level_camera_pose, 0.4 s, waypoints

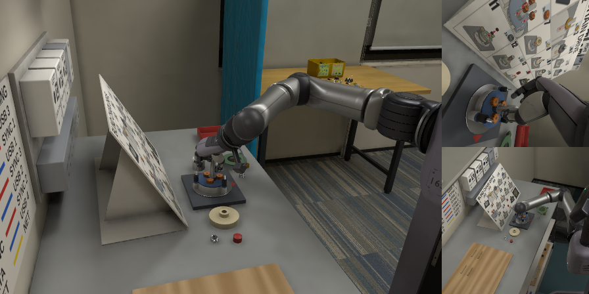R -12 461 834, 8 89 44, -97 -3 24, 17, tips 13 19 105, 13 59 106, 5 36 60, -8 34 55. Base. Camera 546, 2 43 90, 100 -4 0
R497615459508589544403497524017t500500500i500500500m500500500r500500500 B500500500

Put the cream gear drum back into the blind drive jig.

R497604459509590543403498524017m500500502
